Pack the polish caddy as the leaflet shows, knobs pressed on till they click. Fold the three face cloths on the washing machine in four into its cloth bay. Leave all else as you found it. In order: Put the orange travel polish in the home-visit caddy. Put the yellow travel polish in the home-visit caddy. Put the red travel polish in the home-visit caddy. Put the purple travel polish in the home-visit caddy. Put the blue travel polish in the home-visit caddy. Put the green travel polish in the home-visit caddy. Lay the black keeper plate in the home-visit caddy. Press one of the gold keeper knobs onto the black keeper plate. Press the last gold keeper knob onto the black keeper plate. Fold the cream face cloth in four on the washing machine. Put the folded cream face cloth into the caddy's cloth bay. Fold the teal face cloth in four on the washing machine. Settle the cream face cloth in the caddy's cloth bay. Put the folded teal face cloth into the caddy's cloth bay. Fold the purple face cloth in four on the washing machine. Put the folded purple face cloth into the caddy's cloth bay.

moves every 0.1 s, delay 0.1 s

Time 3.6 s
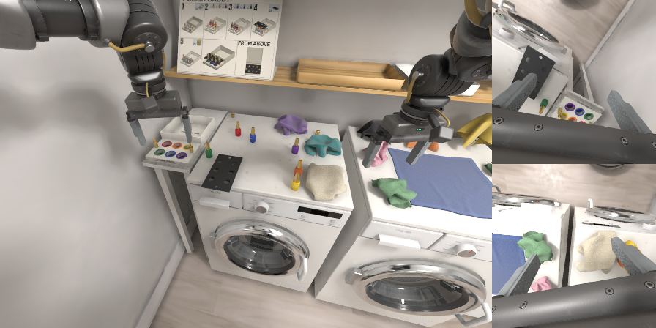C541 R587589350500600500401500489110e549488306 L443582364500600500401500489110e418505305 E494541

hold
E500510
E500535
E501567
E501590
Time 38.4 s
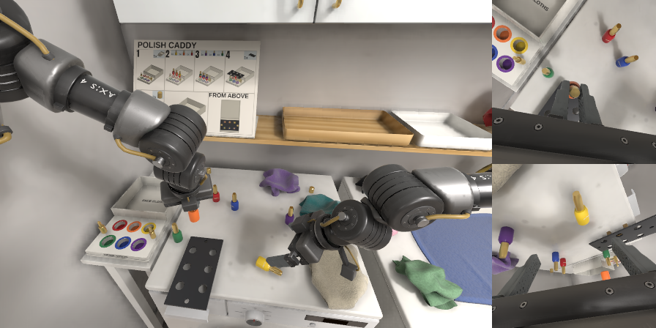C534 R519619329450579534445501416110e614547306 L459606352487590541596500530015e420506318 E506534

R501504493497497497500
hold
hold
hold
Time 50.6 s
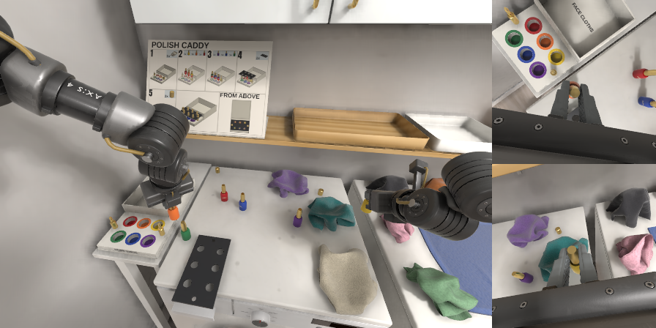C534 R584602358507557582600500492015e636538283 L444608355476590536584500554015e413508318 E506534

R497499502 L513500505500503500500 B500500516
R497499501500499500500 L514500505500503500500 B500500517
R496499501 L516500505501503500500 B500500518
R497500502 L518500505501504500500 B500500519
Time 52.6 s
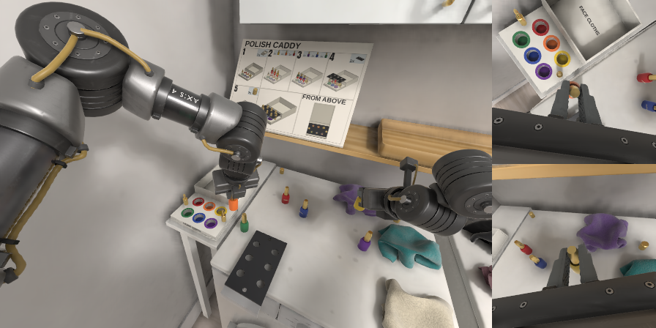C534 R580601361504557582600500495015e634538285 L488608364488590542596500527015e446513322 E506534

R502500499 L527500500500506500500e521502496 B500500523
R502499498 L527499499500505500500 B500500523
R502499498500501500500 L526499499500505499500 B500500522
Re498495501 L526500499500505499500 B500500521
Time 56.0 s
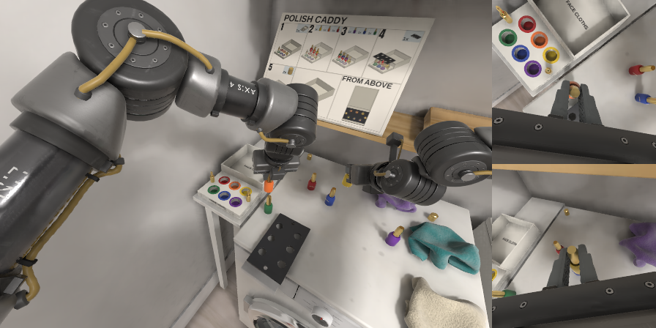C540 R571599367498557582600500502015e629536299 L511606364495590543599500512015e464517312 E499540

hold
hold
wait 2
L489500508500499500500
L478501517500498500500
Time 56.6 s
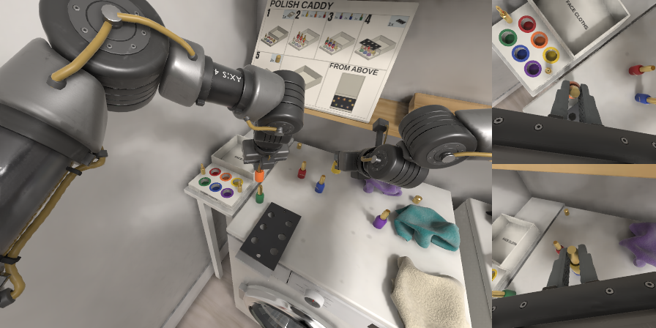C541 R566599369496557582600500505015e627535304 L506605365493590543599500515015e461516311 E497541

L470502523500497500500
L470502522500497500500
L471501522500497500500
L471501522500497500500
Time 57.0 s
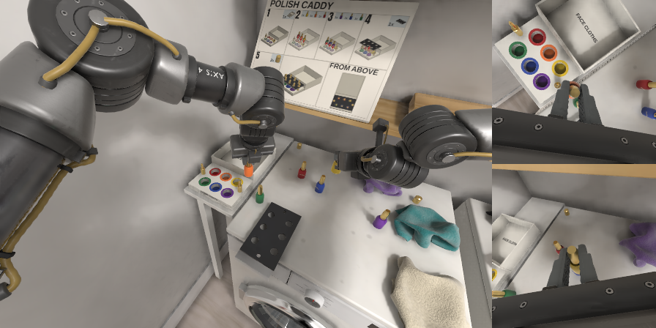C541 R566599369496557582600500505015e627535303 L495606373492590542598500519015e453518314 E497541

L472502521500497500500
L470502522501497500500
L471501522501497500500
L472502521e483510507
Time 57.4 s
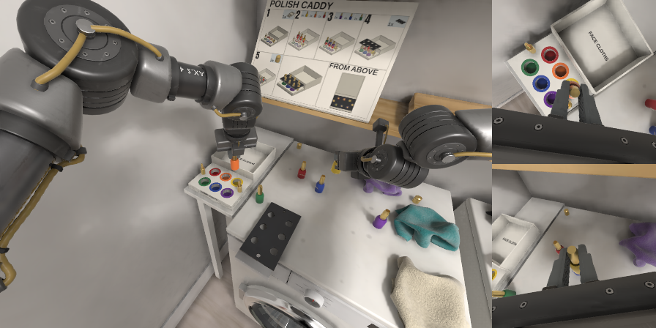C541 R566599369496557582600500505015e627535304 L485607381490590542597500522015e448520316 E497541

L482507513500498500500e488513507
L493513505
L499516500
L501517499
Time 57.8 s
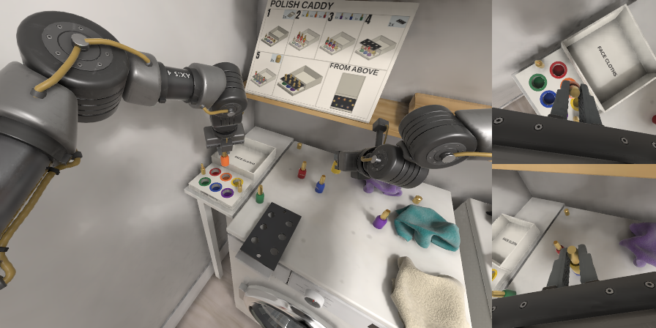C541 R566599369496557582600500505015e627535303 L478609387489590542597500525015e443524319 E497541

L500517499
L500517499
L500517500
L500516500
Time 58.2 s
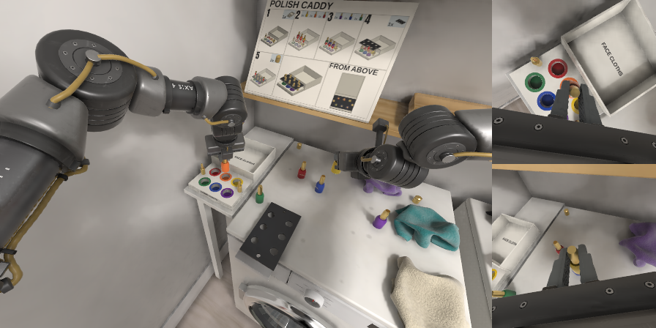C541 R566599369496557582600500505015e627535304 L477616387489590542597500525015e443528320 E497541

L500510500
hold
L500500499
hold
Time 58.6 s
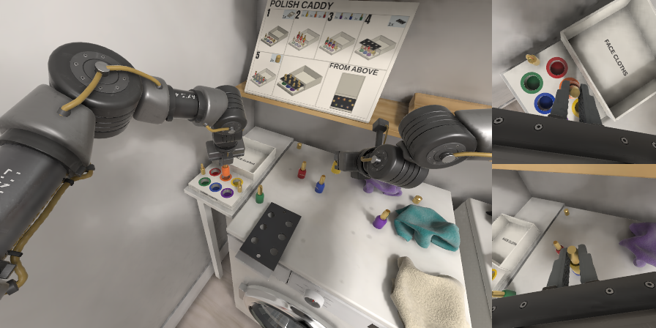C541 R566599369496557582600500505015e627535303 L477621387489590542597500525015e443531321 E497541

hold
L499501500
L499502499
L499503499
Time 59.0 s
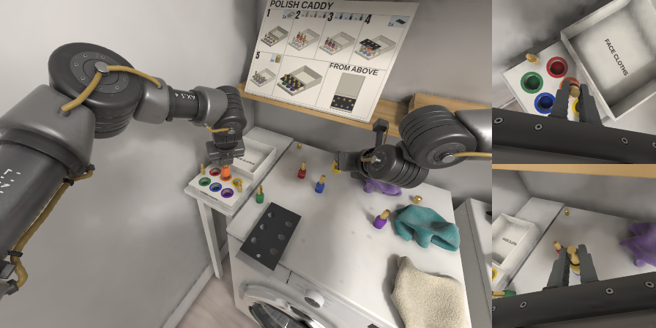C541 R566599369496557582600500505015e627535304 L477621387489590542597500525015e443531321 E497541

L499504499
L499505499
L499506499
L500507500
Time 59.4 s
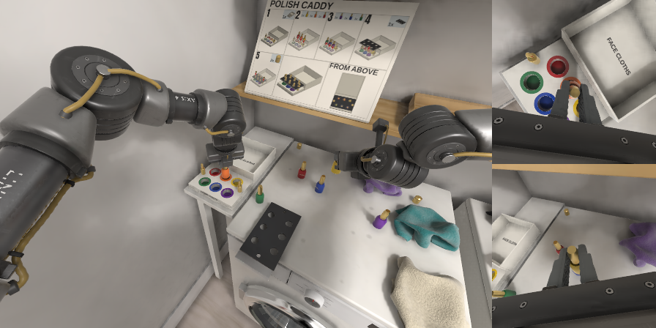C541 R566599369496557582600500505015e627535304 L477623386489590542597500525015e443533322 E497541

L500507500
L500507500
L500507500
L500507500e497509502
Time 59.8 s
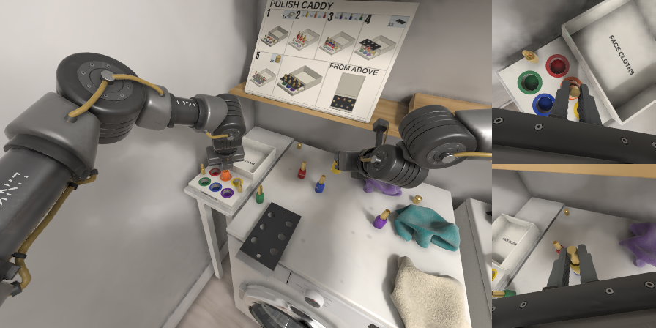C541 R566599369496557582600500505015e627535304 L477626386489590542597500525015e443535322 E497541

L500507499e497511503
hold
L499502500
hold
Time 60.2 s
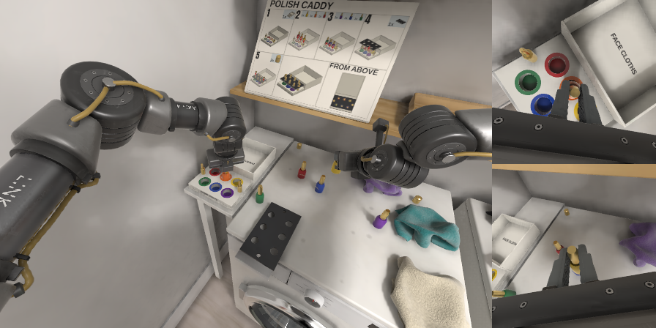C541 R566599369496557582600500505015e627535304 L477628387489590542597500525015e442538323 E497541

hold
hold
L500501500500500500520
hold
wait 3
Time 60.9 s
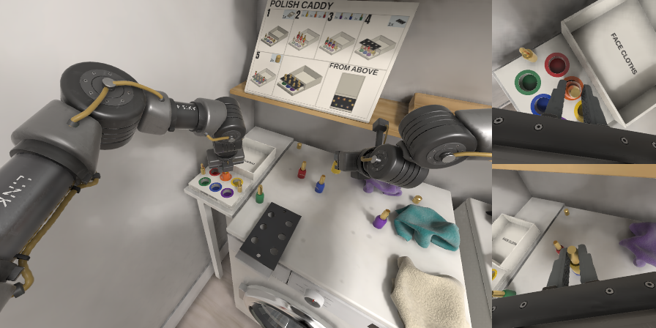C541 R566599369496557582600500505015e627535304 L477628386489590542597500525032e442538323 E497541

hold
hold
hold
L499493500
L499487500
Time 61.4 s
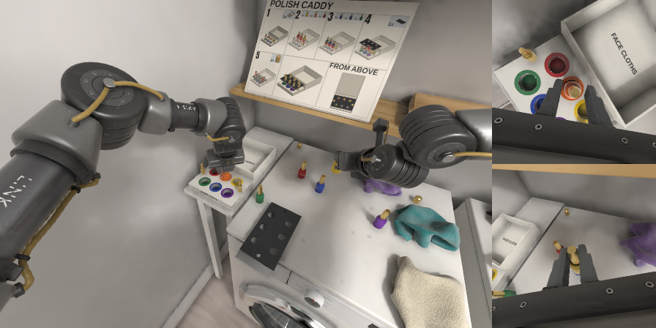C541 R566599369496557582600500505015e627535304 L477628386489590542597500525035e442538323 E497541

L500482500
L500483499
L500481499
L501480497
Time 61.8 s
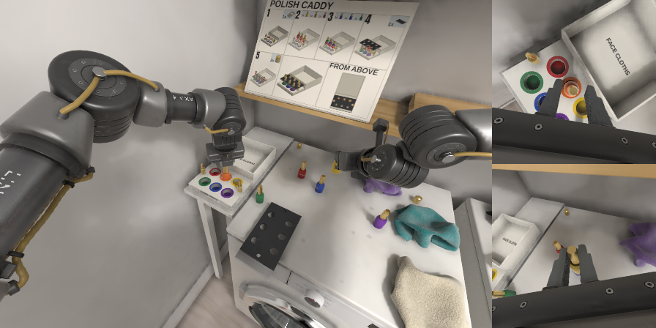C541 R566599369496557582600500505015e627535304 L477621387489590542597500525035e442534322 E497541

L502477495
L503473493
L503470491
L504466489
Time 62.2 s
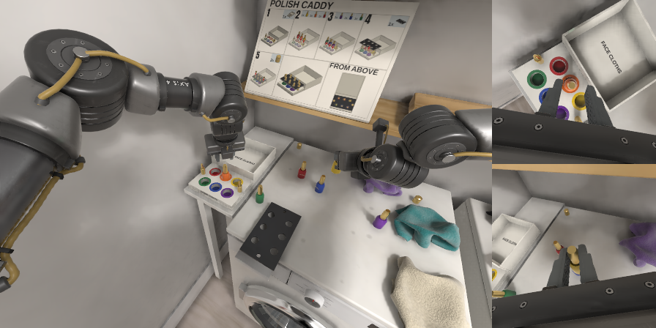C541 R566599369496557582600500505015e627535304 L478612384489590542597500525035e441528320 E497541

L502463489502502500500
L501460488505504501500
L500458488507505501500e488466485
L501457487507505501500
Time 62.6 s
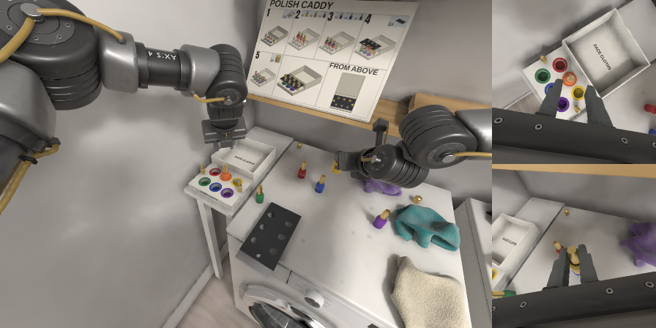C541 R566599369496557582600500505015e627535303 L479597380490588547598500522035e438518317 E497541

L501456488507505501500
L501457488507504501500
L500457488507504500500
L500457487507505500500
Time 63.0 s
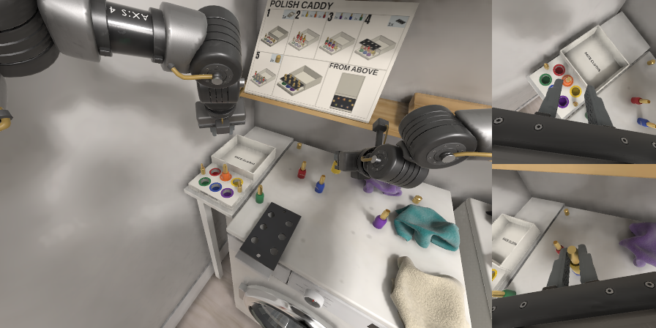C541 R566599369496557582600500505015e627535304 L479580375492583556599499516035e434505310 E497541

L501455487507505501500
L500455487507505501500e493473478
L501456487507504501500e492474477
L501456487507505501500e491475477
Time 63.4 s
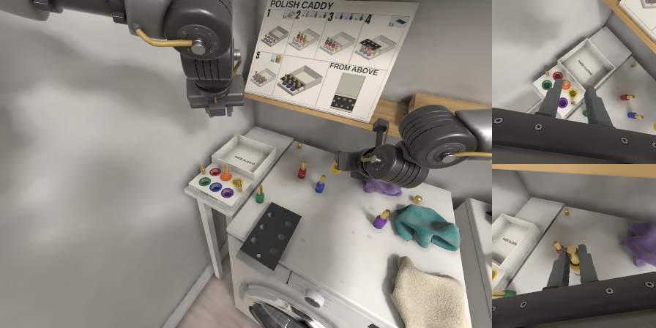C541 R566599369496557582600500505015e627535304 L480562370496577564600499509035e430495302 E497541

L501456488507505501500e491478477
L500456488507505501500e491479477
L500456487507504500500e491481476
L501456487507504501500e491481476
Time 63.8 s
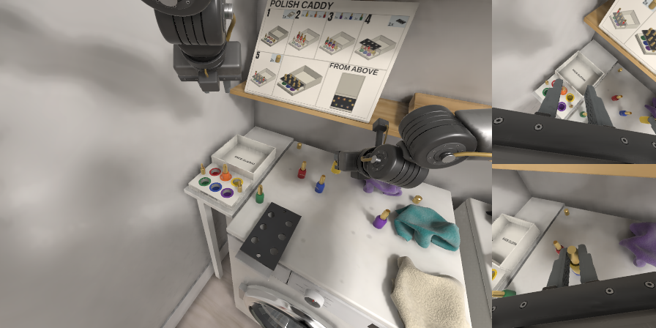C541 R566599369496557582600500505015e627535304 L480545365499570572600499502035e426485293 E497541

L501456487507505501500e491483476
L501458488507505501500
L500473492
L500489497
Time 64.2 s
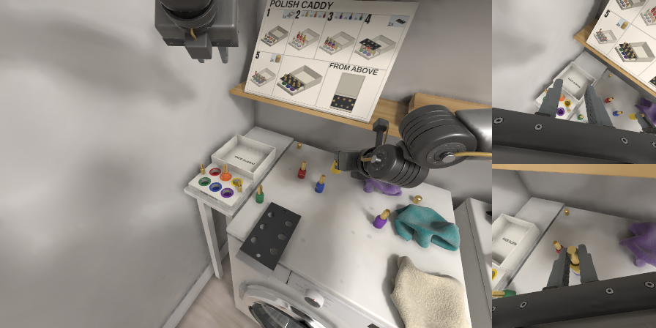C541 R566599369496557582600500505015e627535304 L480528360503563578600501495035e423478284 E497541

hold
hold
hold
hold
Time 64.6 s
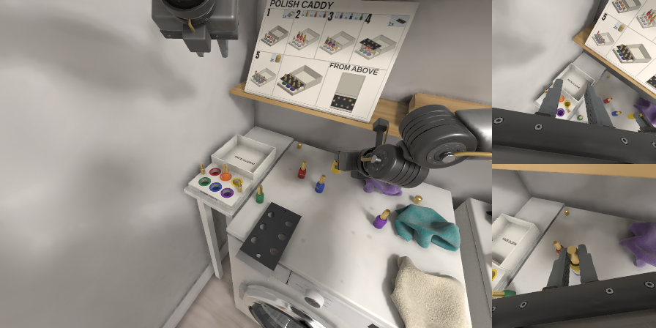C541 R566599369496557582600500505015e627535303 L480527360503563578600501495035e423477282 E497541

hold
L499500499
L499500499
hold
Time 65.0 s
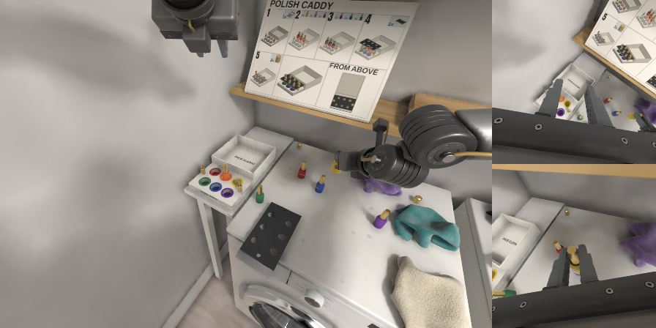C541 R566599369496557582600500505015e627535304 L480527360503563578600501495035e423477282 E497541

hold
R481501502500498500500
R462503505500496500500
R449504508500495500500
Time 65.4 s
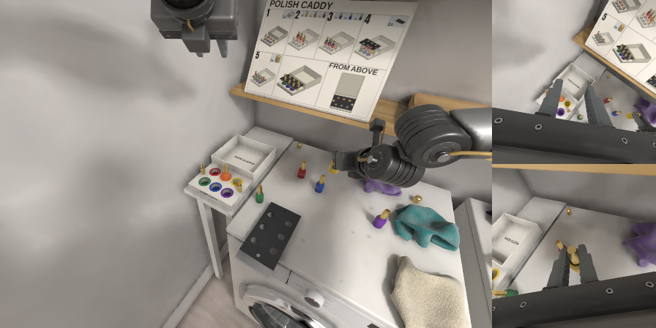C541 R561599370494557582600500507015e625535305 L480526360503563578600501495035e422477283 E497541

R448503508500496500500e452490532
R450503507500496500500e452491528
R451503506500495500500e454494524
R452503506500495500500
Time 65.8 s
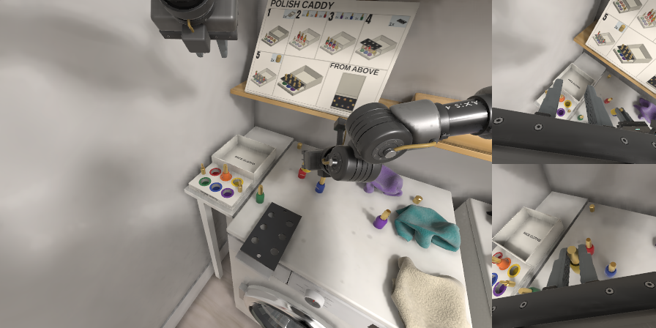C541 R542601373489557582599500513015e607531318 L480527360503563578600501495035e423477282 E497541

R452503506500495500500
R451504507500495500500
R450504507501495500500
R450503507501495500500e459503512
